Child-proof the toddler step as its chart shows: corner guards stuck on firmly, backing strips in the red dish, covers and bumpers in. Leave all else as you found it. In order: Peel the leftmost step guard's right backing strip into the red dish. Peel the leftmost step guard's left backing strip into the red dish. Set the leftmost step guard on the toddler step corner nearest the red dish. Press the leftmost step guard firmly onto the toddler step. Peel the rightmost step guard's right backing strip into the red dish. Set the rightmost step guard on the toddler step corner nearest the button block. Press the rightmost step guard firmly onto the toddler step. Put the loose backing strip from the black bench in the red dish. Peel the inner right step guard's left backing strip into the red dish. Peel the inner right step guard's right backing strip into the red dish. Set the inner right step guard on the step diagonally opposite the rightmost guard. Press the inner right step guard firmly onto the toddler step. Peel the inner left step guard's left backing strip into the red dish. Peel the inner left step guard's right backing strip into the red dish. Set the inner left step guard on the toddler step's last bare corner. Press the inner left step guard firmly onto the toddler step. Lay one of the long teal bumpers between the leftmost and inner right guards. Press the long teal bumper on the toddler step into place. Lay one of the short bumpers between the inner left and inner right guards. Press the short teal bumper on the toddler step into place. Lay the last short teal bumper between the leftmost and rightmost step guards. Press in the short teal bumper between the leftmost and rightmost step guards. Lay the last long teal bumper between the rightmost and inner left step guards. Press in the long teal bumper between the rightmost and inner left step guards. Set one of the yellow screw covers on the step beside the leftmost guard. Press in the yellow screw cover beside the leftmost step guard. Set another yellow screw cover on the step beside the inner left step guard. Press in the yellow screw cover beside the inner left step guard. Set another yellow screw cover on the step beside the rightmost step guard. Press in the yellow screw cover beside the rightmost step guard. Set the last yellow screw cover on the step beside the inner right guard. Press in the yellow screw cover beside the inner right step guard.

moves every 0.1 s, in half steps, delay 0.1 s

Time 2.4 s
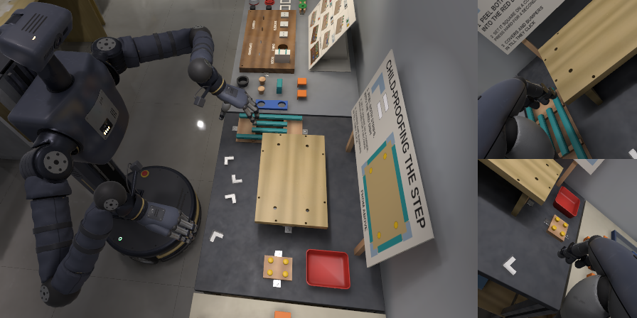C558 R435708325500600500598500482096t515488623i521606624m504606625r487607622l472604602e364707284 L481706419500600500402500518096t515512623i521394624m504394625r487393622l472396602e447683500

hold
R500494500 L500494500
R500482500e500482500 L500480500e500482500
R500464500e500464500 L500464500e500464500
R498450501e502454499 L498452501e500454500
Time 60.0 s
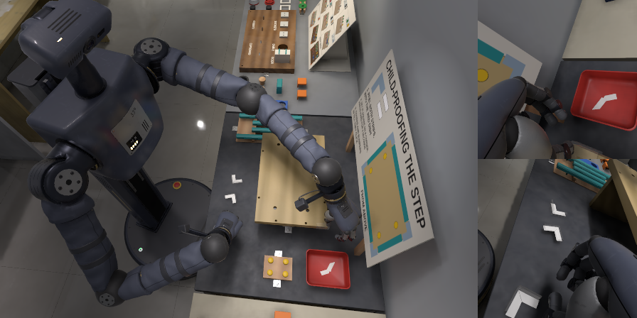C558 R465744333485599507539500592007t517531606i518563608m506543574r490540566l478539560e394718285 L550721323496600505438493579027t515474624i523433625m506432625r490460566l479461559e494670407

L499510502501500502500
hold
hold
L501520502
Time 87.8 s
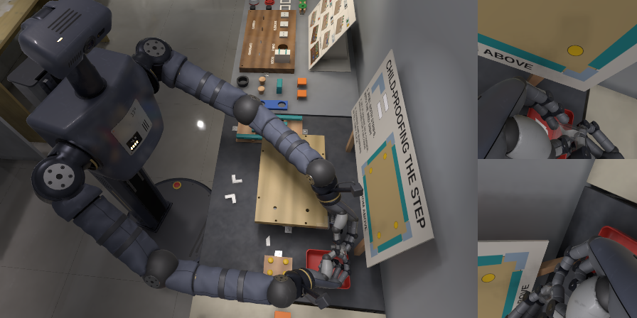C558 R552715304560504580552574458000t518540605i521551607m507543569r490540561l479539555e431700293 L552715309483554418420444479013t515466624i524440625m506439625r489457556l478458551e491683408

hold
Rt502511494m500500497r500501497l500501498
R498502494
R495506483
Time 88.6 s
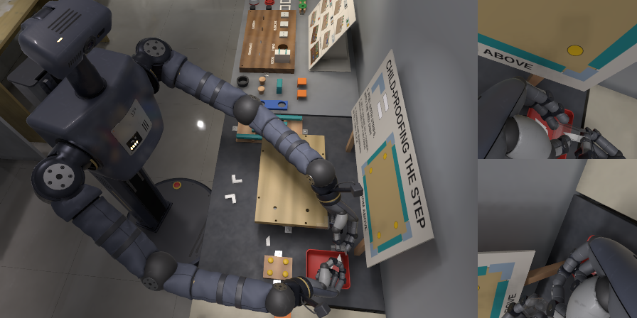C558 R550720299560512579548574453000t517540606i519552608m507544563r490541557l479541552e430700292 L552715309483554418420444479013t515466624i524440625m506439625r489457556l478458551e491683408

R489574505450500536500e516476497
R491584505461500529500
R495574504473500521500
R497550503483500514500
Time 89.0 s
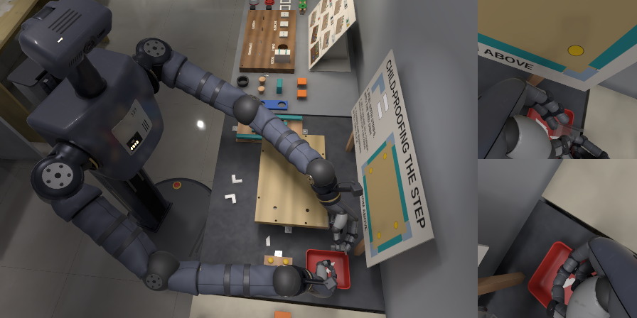C558 R547737299552550569532564430000t517540606i519552608m507545563r490542556l478542551e433696291 L552715309484554418420444479013t515466624i524440625m506439625r489457556l478458551e491683408

R499522502
R499504502
hold
hold
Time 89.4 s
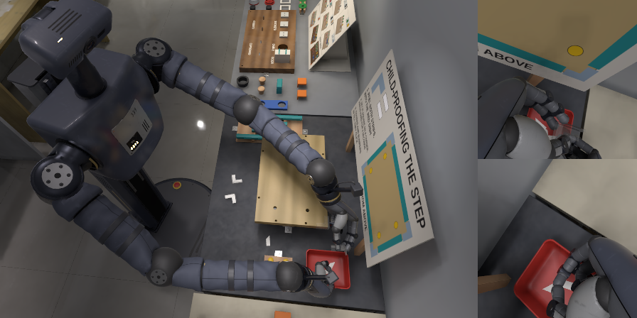C558 R547742300550555567529562427000t517540606i519552608m507545563r490542556l478542551e434696293 L552714309484554418420444479013t515466624i524440625m506439625r489457556l478458551e491683408

Rt501505497i501494497
Rt500499500i500499500 Lt503489497
Rt500498500i500502500
Rt500497500i500503500
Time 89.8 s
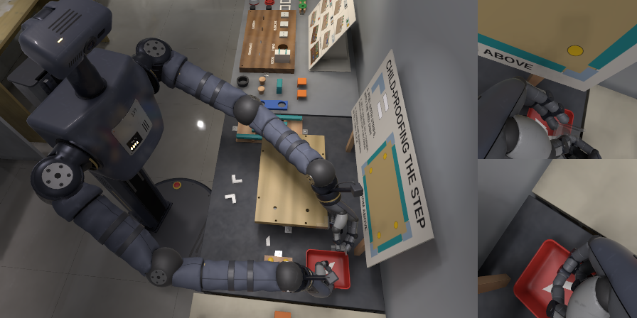C558 R547742300550555567529562427000t517539606i519551608m507545563r490542556l478542551e434696293 L552715309483554418420444479013t515467624i524439625m506439625r489457556l478458551e491683408

Rt500496500i499505500
Rt500497500i499504500m500500501
Rt500499500i499504500m500499505r500498503l500499501
Rm500499506r500498506l500498505
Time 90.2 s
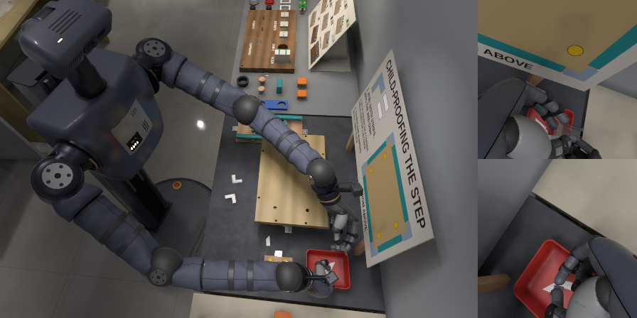C558 R547742300550555567529562427000t517536606i518557608m507545563r490542556l478542551e434696293 L552715309483554418420444479013t515467624i524439625m506439625r489457556l478458551e491683408

Ri500501500m500500506r500499505l500499504
Rm500500503r500500503l501499506
Rm499500502r500500502
Rm499500502r500500502l501499504
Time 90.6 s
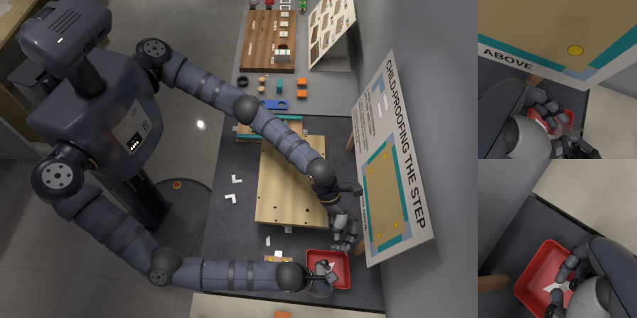C558 R547742300550555567529562427000t517536606i518558608m507544570r490540562l478540556e434696293 L552715309483554418420444479013t515467624i524439625m506439625r489457556l478458551e491683408

R494490494498496499500r500500502l500500502 L494498502503508497500
R483470484493490498500m500500502r500500502 L487496506508520493500
R467444475485476492500m500500502r500500502 L474492510512538486500
R451420471473456487500m500500502r500500502 L462488514519556480500
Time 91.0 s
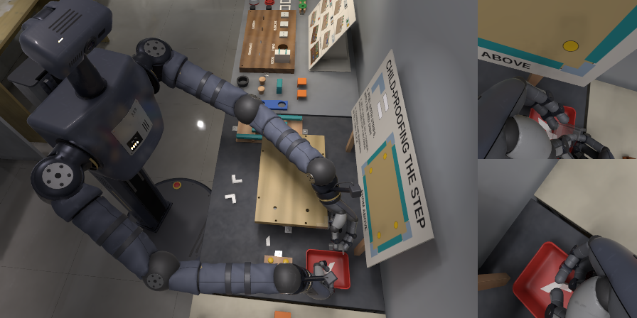C558 R544738298547557567533559426000t517536606i518558608m506544572r490540564l478539559e433696291 L550714310477558422416447485013t515467624i524439625m506439625r489457556l478458551e491683409

R437412478464440484500m500500502 L455488516522566476500
R431414488457434484500e444472434 L450486515521572475500
R425426496455434484500e443470438 L449490518519574473500
R421434501455434484500m500500501e441472445 L451488517516574472500
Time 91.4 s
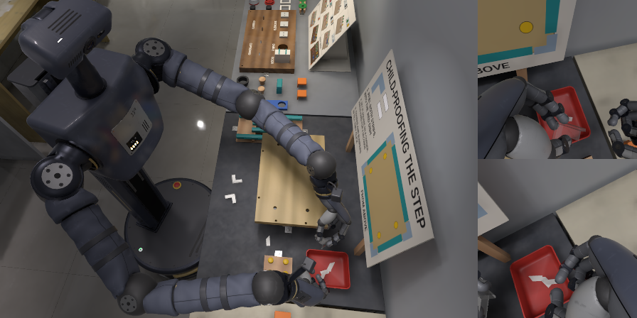C558 R530720293526572565569533435000t517536606i518558608m506544574r490540566l478539559e422692278 L539712314457574448410463522013t515467624i524439625m506439625r489457556l478458551e493681411

R416446507454434487500e441474451 L448490516515576473500i498510497m500504499
R414454512454434487500 L446490515513576473500m500503499
R411462517453434489500 L446494516511576474500
R408468520453434489500 L448492516509576474500e505486503
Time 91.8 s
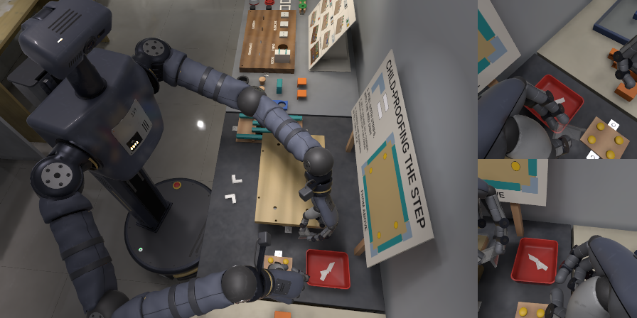C558 R511710294508589544595507469000t517536606i518558608m506544574r490540566l478539559e409686267 L528711319454587482428475565013t515467624i524440625m506439625r489457556l478458551e495679413

R406476521453434491500 L446494516507576475500
R404486521454436493500 L445496519505576475500t502488496m500503499
R416496520459444496500 L445498519503578476500t502489497
R436506517468456497500 L445498519499578477500
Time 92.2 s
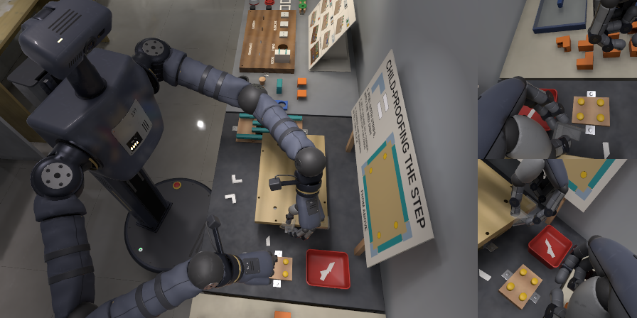C558 R491706297500599512599498514000t517536606i518558608m506544574r490540566l478539559e397681260 L517710323469595509469481593013t515467624i524440625m506439625r489457556l478458551e495677414

R462508512481472500500 L445500519497578478500i498509496
R485504505 L448502520497578478500t502488496
L446504521495578478500t502486495i498510496m500504498
R500500500 L446508523494576481500t502488496i498509497m500503499e502506512
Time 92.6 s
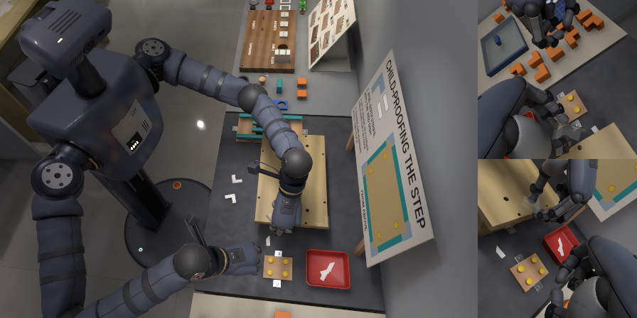C558 R484707299500600500595500531000t517536606i518558608m506544574r490540566l478539559e391679258 L506710328494598518522484596013t515467624i523440625m506439625r489457556l478458551e495678415

R501500502500500500500 L446512523492576481500t502489497e502506514
L449516524490576482500t502487496i498510496
L456524522491566486500t502485495i498511496m500505498
L469532516493548490500t502489497i499509497m500503499
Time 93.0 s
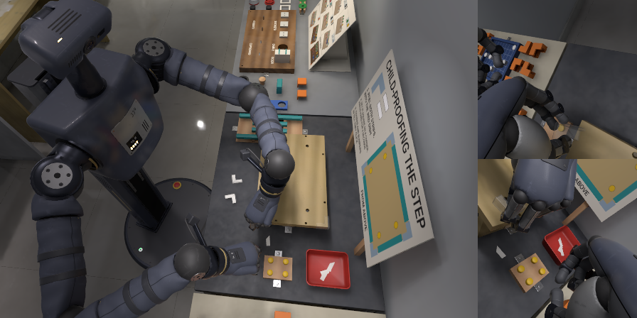C558 R484707299500600500595500531000t517536606i518558608m506544574r490540566l478539559e391679258 L496714332516598509568482571013t515467624i523440625m506439625r489457556l478458551e496680418

L483528507494528495500
L493516504
L498504501500502500500
hold
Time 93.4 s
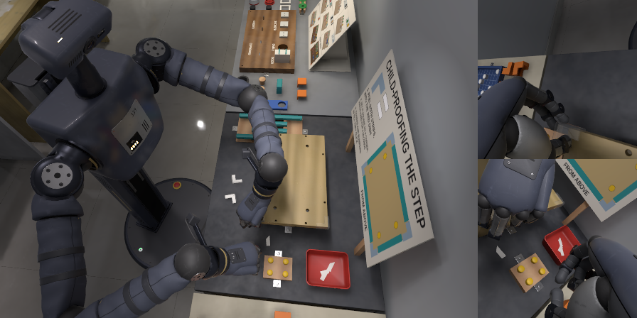C558 R484707299500600500595500531000t517536606i518558608m506544574r490540566l478539559e391679258 L493718334521598502579482559013t515467624i524440625m506439625r489457556l478458551e495684420

hold
hold
L502512501497498503500
L505524503493496504500
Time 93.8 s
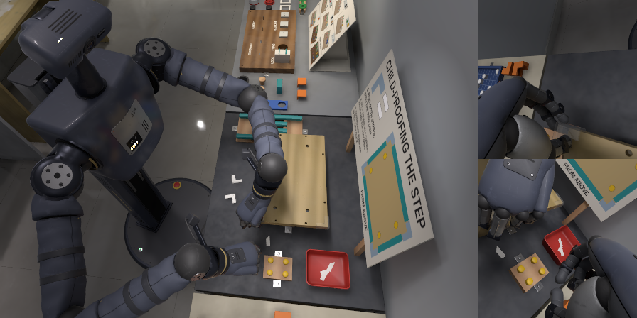C558 R484707299500600500595500531000t517536606i518558608m506544574r490540566l478539559e392679258 L493718333521598502579482559013t515467624i524440625m506439625r489457556l478458551e495684419

R500500500 L508524506
L509514508t501492498i498507498m500502499
L506506506502500499500t500497499i499502499m500501499
L503502503503500497500t500501500i500499500m500499500
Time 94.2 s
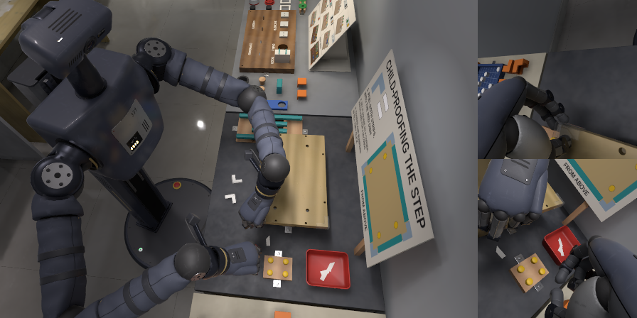C558 R484707299500600500595500531000t517536606i518558608m506544574r490540566l478539559e391679258 L494722334519598500578485561013t515466624i524439625m506438625r489457556l478458551e494687422

L505502503505500494500t500503500i500499500m500498500
L505504503505500494500t500504500i500498500m500497500
L503504503506500492500t500505500i500497500m500496500
L502502501508500491500t500505501i500497500m500496500r500502503l500502504
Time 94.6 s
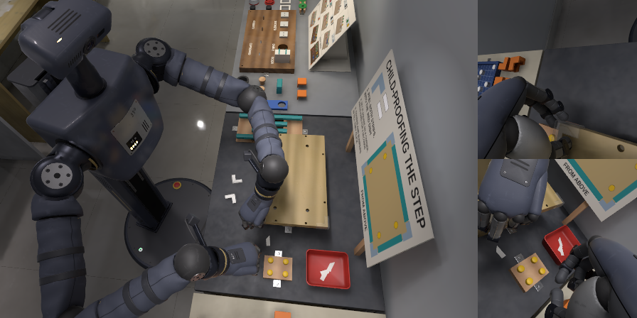C558 R484707299500600500595500531000t517536606i518558608m506544574r490540566l478539559e391679258 L495723335522598503578481560019t515469624i524435626m506435625r489457556l478458551e494686421

L502504501509500489500t500505501i499497500m500497500r501503504l500501503
L502504501509500489500t500502500i499498499r500501505l501502506
L502502501506500492500r500500503l501500503
Lm501500500r500500502l500500503
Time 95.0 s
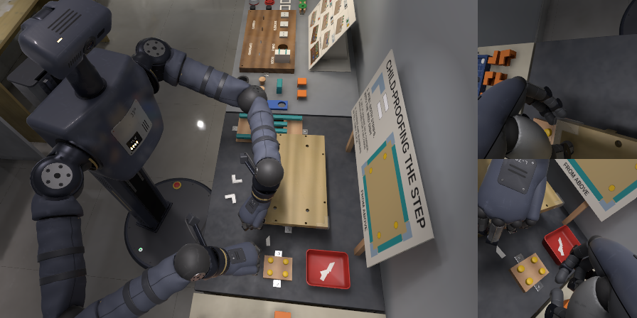C558 R484707299500600500595500531000t517536606i518558608m506544574r490540566l478539559e391679258 L495723335529595509576471558029t515474624i524430625m506431625r490459561l478460555e495684419

Li499502500r500500502l500500502
Lr500500502
Li499503500m500502499r500500502
L501500502r500500502l501500501
L499500502t500505501i499499500m500498500r500500502
L496500499i499498500m500497500
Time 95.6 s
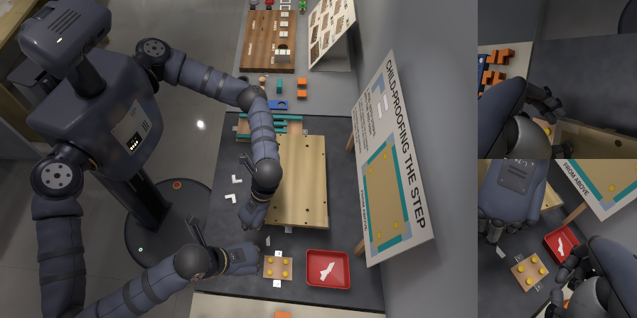C558 R484707299500600500595500531000t517536606i518558608m506544574r490540566l478539559e391679258 L495723335530595509576471558029t515474624i524430625m506430625r490459564l478460558e495684419

L494498495m500497500l500501501
L495488491498498507500t500502500i500498500m500498500
L498478486496498516500t500496500i501504500m500504500
L488478481495498525500t501489498i500504499m500504499l500500499
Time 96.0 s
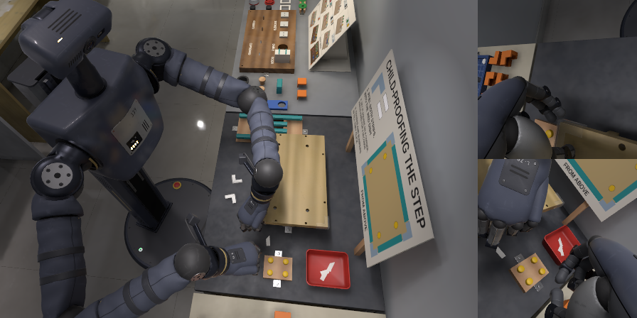C558 R484707299500600500595500531000t517536606i518558608m506544574r490540566l478539559e391679258 L494722334527596508576474559036t515478625i523428625m506427625r490459565l478461560e494684418

L478484475494496529500t500496500i500503500m500503500l501500500
L477496480496496526500t501490498i500504499m500504499l501500499
L486504488496498520500t502482494i499509498m500509497r500500497l501499498
L492506494t500503500i501500500m500501500r500500501l500500501
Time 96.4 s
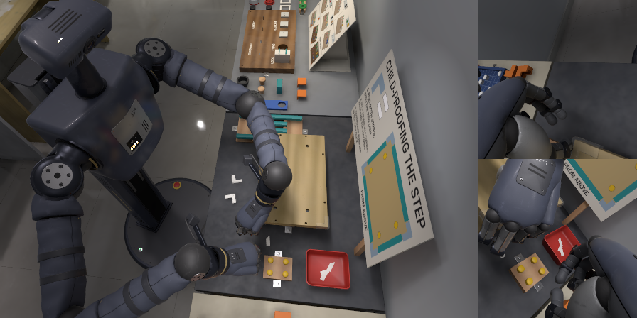C558 R484707299500600500595500531000t517536606i518558608m506544574r490540566l478539559e391679258 L490720330508600505578490562021t515469624i523433625m506433625r490459565l479461559e493685414

Ll500500501
L500500500m500495502r500500502
Li500498501
hold
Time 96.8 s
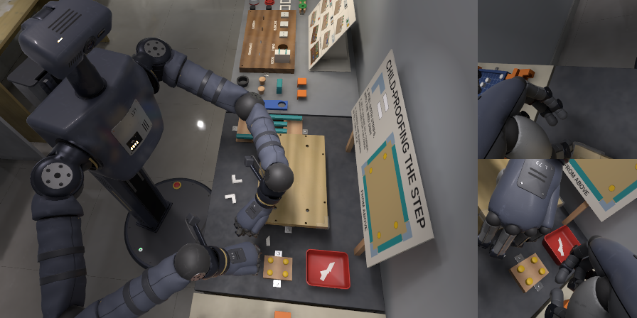C558 R484707299500600500595500531000t517536606i518558608m506544574r490540566l478539559e391679258 L489720329506600505578493562026t515473624i524432625m506432625r490459566l479461560e492686414

L501506502
L501510502
L501512504
L503510503
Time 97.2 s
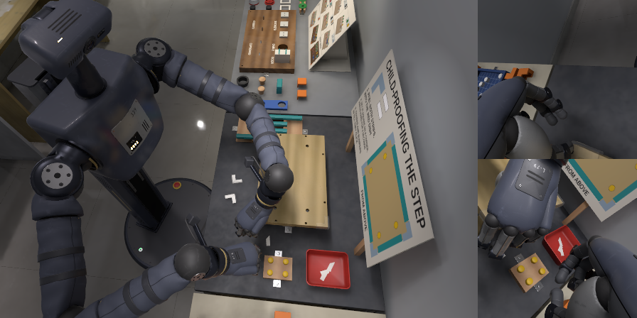C558 R484707299500600500595500531000t517536606i518558608m506544574r490540566l478539559e391679258 L489721329506600505578493562027t515474624i524432626m506432625r490459566l479461560e492687414

hold
hold
Lt500502501
hold
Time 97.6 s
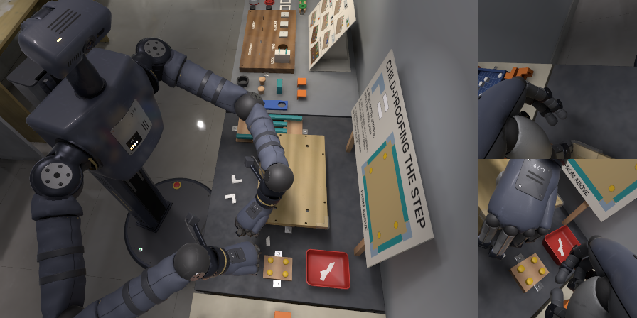C558 R484707299500600500595500531000t517536606i518558608m506544574r490540566l478539559e391679258 L489721329506600504578492562026t515473624i524432626m506432625r490459566l479461560e492687414

L502510501
L502520501t500503501
L503530503
L504540505
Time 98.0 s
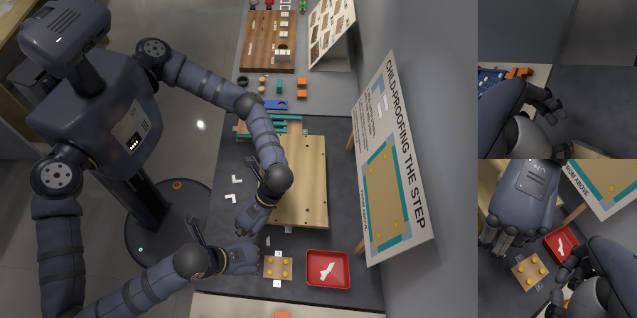C558 R484707299500600500595500531000t517536606i518558608m506544574r490540566l478539559e391679258 L489721329506600504578492562027t515473624i524432626m506432625r490459566l479461560e492687414

L506548505t500503501
L507550504
L507550504
R507504496 L507550504500500506500
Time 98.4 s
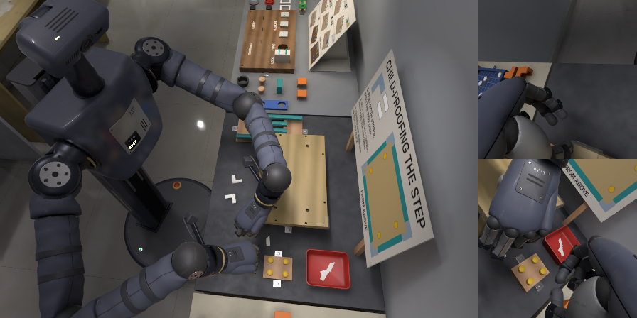C558 R483707299501600500595500531000t517536606i518558608m506544574r490540566l478539559e391679258 L489722329508600504578491562027t515474624i524432626m506432625r490459566l479461560e492687414

hold
Lt500503502
hold
hold
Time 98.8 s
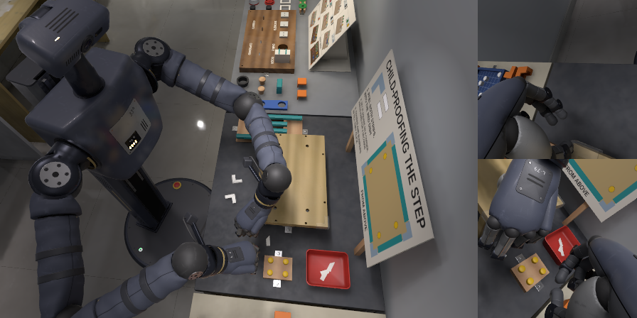C558 R483707299501600500595500531000t517536606i518558608m506544574r490540566l478539559e391679258 L489722329508600504578491561027t515474624i524432626m506432625r490459566l479461560e492687414

Lt500504502
hold
Lt500504503
hold
